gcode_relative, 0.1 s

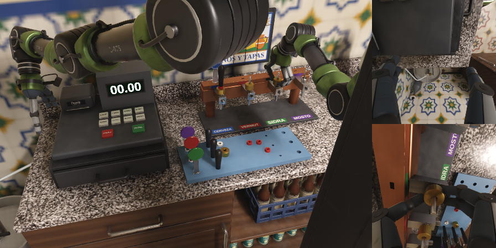R 681 -237 1077, -1 0 -100, -96 -29 1, 29, tips 0 -24 128, 12 23 131, -12 22 130. L 579 628 1149, 0 0 -100, -99 12 0, 126, tips 0 75 145, 12 -74 147, -12 -74 147. Base. Camera -289 327 1687, 79 -15 -60, -21 -98 -4

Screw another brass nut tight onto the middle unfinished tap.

T1 G91 G1 X0.2 Y0.4 Z0.0 A0.1 B0.0 C12.5 S31.3
